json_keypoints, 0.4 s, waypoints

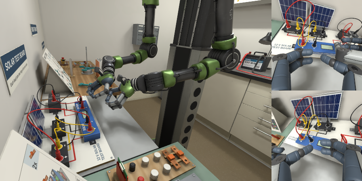R 482 12 127, 69 41 -60, 40 -90 -15, 17, tips 0 -17 130, 12 17 131, -12 16 131. L 438 84 124, 81 -13 -58, -6 -99 13, 17, tips 0 17 129, 12 -17 131, -12 -16 130. Base. Camera 608 632 421, -46 -80 -37, -88 47 8
{"right": {"points": [399.6, -37.5, 199.2, 474.9, 28.1, 130.2, 489.7, -4.9, 124.7], "thumb": [0.0, -17.3, 129.7], "index": [11.5, 16.5, 130.8], "middle": [-11.5, 16.3, 130.6]}, "left": {"points": [341.0, 98.9, 192.7, 436.9, 65.5, 126.0, 439.0, 102.0, 121.1], "thumb": [0.0, 17.3, 129.2], "index": [11.5, -17.1, 131.0], "middle": [-11.5, -16.1, 130.1]}, "base": [0.0, 0.0, 0.000]}

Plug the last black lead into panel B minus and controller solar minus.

{"right": {"points": [385.7, -38.3, 201.3, 459.8, 28.9, 132.6, 475.4, -4.4, 126.9], "thumb": [0.0, -17.5, 129.8], "index": [11.5, 17.0, 130.8], "middle": [-11.5, 16.7, 131.0]}, "left": {"points": [334.4, 99.5, 197.9, 431.1, 66.0, 132.6, 433.3, 102.6, 127.7], "thumb": [0.0, 17.7, 129.0], "index": [11.5, -17.0, 131.0], "middle": [-11.5, -16.0, 130.7]}}
